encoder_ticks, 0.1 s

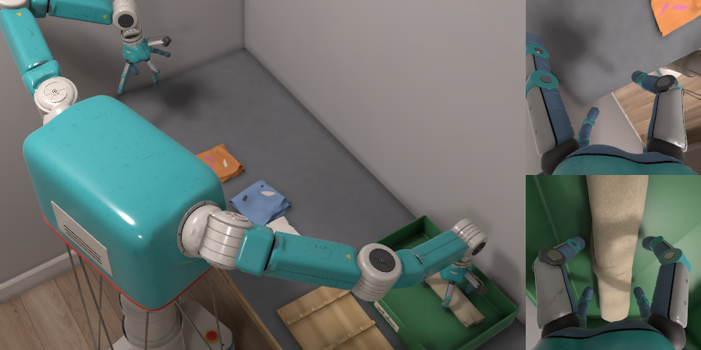R joints 49 62 -51 44 -96 76 48, 498 -601 29, 1 2 -100, -49 87 1, 100, tips 0 -57 123, 57 0 123, 0 57 123, -57 0 123. L joints 101 97 -106 120 -75 64 -51, 386 389 212, 8 -13 -99, 4 -99 13, 69, tips 0 41 123, 97 0 108, 0 -42 123, -96 0 109. Torso joints 431. Base. Camera -490 -829 1484, 49 43 -76, 67 -74 2
2602,2759,1467,2549,961,2912,2598,100,0,-57,123,57,0,123,0,57,123,-57,0,123,3200,3150,837,3411,1195,2780,1468,69,0,41,123,97,0,108,0,-42,123,-96,0,109,431,0,0,2048

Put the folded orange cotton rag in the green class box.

2608,2785,1471,2585,966,2933,2615,100,0,-57,123,57,0,123,0,57,123,-57,0,123,3199,3150,837,3411,1195,2780,1468,70,0,42,123,97,0,108,0,-42,123,-97,0,108,431,0,0,2048
